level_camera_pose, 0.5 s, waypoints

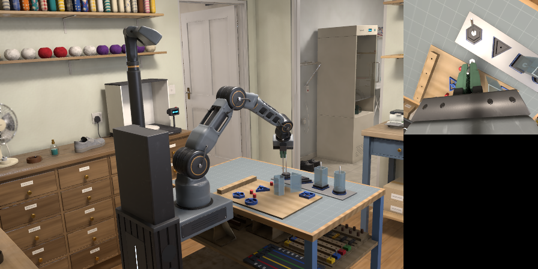R 372 528 1828, 8 90 43, 98 1 -19, 4. Base. Camera 695, -1 22 98, 100 6 0
R593632707508590543598501481004 B500500500

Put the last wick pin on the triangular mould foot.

R616637705516590541593500464000
